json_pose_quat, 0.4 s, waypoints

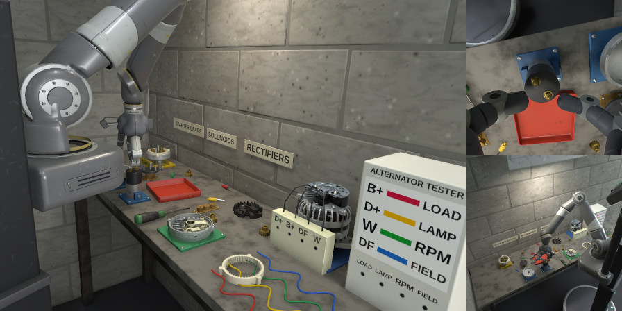R 452 227 133, 2 6 -100, 55 83 6, 34, tips 0 -31 156, 30 125 157, 0 26 160, -30 125 157. Base. Camera -317 -646 472, 82 51 -26, 53 -84 5
{"arm": {"position": [0.452, 0.227, 0.133], "rotation": [0.001, 0.288, 0.957, 0.031], "gripper": 0.034, "thumb": [0.000, -0.031, 0.156], "index": [0.030, 0.125, 0.157], "middle": [0.000, 0.026, 0.160], "ring": [-0.030, 0.125, 0.157]}, "base": [0.000, 0.000, 0.000]}

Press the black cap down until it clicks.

{"arm": {"position": [0.452, 0.227, 0.130], "rotation": [-0.002, 0.114, 0.993, 0.014], "gripper": 0.020, "thumb": [0.000, -0.027, 0.158], "middle": [0.000, 0.019, 0.160], "ring": [-0.030, 0.124, 0.156]}}
